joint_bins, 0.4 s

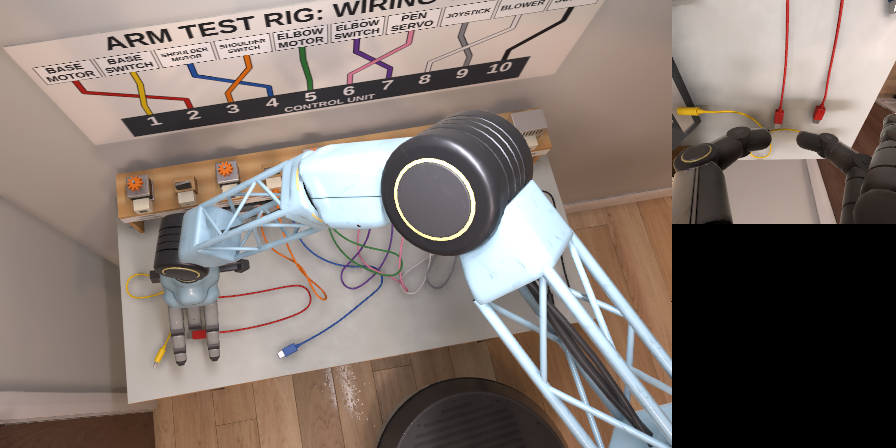R joints -17 73 38 83 -50 34 -100, 621 549 84, -2 20 -98, -99 12 5, 30, tips 0 -28 158, 30 125 157, 0 26 160, -30 125 157. Torso joints 765. Base. Camera 362 338 1157, 28 -8 -96, -27 -96 0

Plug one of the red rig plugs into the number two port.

130 143 132 118 122 130 98 50 128 128 128 128 128 128 128 128 128 128 128 128 128 128 128 128
